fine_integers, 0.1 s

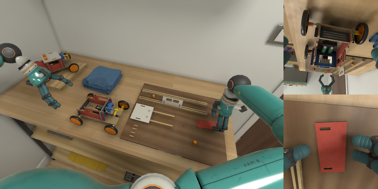R 453 -551 40, 0 0 -100, -99 14 0, 56, tips 0 -37 135, 12 36 136, -12 36 136. L 513 156 139, -4 -57 -82, 100 -7 0, 120, tips 0 69 145, 12 -68 146, -12 -68 146. Base. Camera 40 -194 621, 71 -1 -71, 2 -100 3
45309,-55070,4008,20544,-23760,-82,5579,0,-3707,13507,1152,3587,13573,-1151,3578,13559,51302,15583,13903,19489,18120,-6158,11979,0,6906,14516,1152,-6810,14650,-1152,-6757,14647,0,0,0

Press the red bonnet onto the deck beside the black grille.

45300,-55088,3988,20550,-23756,-73,5641,0,-3731,13518,1151,3626,13578,-1151,3653,13563,51311,15562,13888,19490,18120,-6159,11940,0,6896,14522,1152,-6816,14614,-1152,-6804,14622,6,-18,0
